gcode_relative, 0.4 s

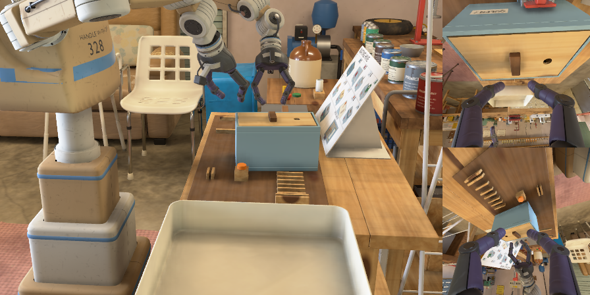R 451 -159 266, 26 48 -84, -88 47 0, 37, tips 0 -27 146, 0 26 146. L 557 57 197, 6 -58 -81, 100 8 1, 40, tips 0 29 146, 0 -28 146. Base. Camera 530 -1413 608, -8 93 -35, 100 8 0

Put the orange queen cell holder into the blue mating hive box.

T1 G91 G1 X0.0 Y0.0 Z0.0 A0.0 B0.0 C0.0 S36.4
T2 G91 G1 X-0.2 Y0.3 Z1.5 A0.0 B0.0 C0.0 S40.1
